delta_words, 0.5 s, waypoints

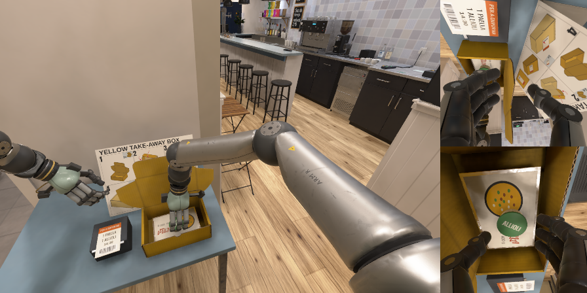R -167 637 452, -16 98 -6, 34 -1 -94, 68, tips 0 -44 145, 23 42 146, 0 41 146, -23 41 146. L -415 490 460, 47 82 32, -41 -13 91, 42, tips 0 31 145, 23 -29 146, 0 -29 146, -23 -29 146. Base. Camera 732, 0 56 83, 100 0 0

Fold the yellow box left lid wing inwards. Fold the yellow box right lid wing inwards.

R right 41 up 73 away 3 tipaway 1 cw 1 tipleft 2 close 11t500505500i500495500m500496501r500495500 L right 0 close 1t500500500i500501500m500501500r500500500 B500500500
